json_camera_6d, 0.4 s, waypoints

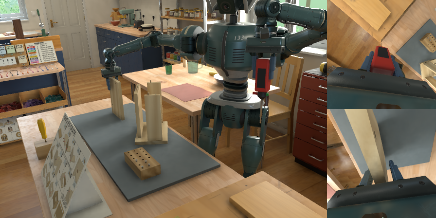R -310 -134 1853, 5 92 38, -87 23 -44, 42. L 326 -111 988, 1 97 24, -83 -13 54, 42. Base. Camera 737, -5 -93 -37
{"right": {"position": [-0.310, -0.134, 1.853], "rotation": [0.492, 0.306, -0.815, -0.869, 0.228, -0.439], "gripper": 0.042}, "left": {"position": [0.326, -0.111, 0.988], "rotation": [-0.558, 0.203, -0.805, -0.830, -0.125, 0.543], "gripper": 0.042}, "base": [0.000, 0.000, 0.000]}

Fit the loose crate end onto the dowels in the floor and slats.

{"right": {"position": [-0.310, -0.131, 1.854], "rotation": [0.493, 0.306, -0.815, -0.869, 0.227, -0.440], "gripper": 0.002}, "left": {"position": [0.326, -0.112, 0.988], "rotation": [-0.558, 0.203, -0.805, -0.830, -0.125, 0.544], "gripper": 0.032}, "base": [0.000, 0.000, 0.000]}
